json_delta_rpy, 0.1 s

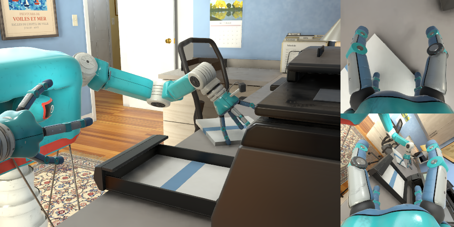R 436 -203 212, -18 98 -7, 98 19 9, 126, tips 0 -73 123, 72 0 123, 0 72 123, -72 0 123. L 622 401 58, 66 11 -75, 46 -84 28, 126, tips 0 73 123, 73 0 123, 0 -73 123, -72 0 123. Camera 927 -639 393, -47 84 -26, 88 48 -2

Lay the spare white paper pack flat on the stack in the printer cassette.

{"left": {"position": {"x": -15.5, "y": 7.0, "z": -0.7}, "rotation": {"roll": 0.0, "pitch": 0.2, "yaw": 1.2}}}
